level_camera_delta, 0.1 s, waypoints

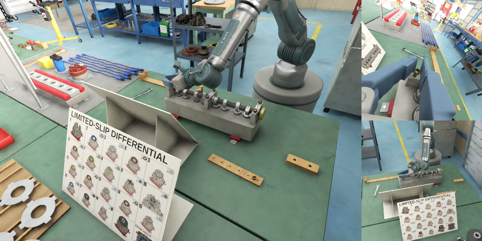R -89 461 844, -66 36 65, 67 -9 73, 12. Base. Camera 633, -4 64 77, 100 7 0

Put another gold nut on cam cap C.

R499502500500500500498 B500501500
